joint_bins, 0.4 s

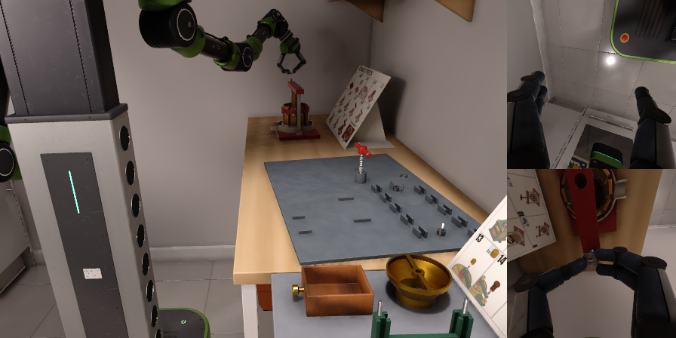R joints 26 67 50 -36 -91 -126, 704 -605 1126, 3 -5 -100, -2 100 -5, 10, tips 0 -15 129, 12 13 131, -12 13 130. L joints 0 -43 129 0 -108 0, 192 220 746, 30 0 -95, -95 0 -30, 126, tips 0 75 145, 12 -74 147, -12 -74 147. Torso joints 601. Base. Camera -1022 -465 1339, 93 2 -36, 1 -100 -4

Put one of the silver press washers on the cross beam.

128 129 125 128 129 129 0 128 128 128 128 128 128 128 128 129 128 128 128 128 128 128 255 128 128 128 128 128 128 128 128 128 128 128 128 128
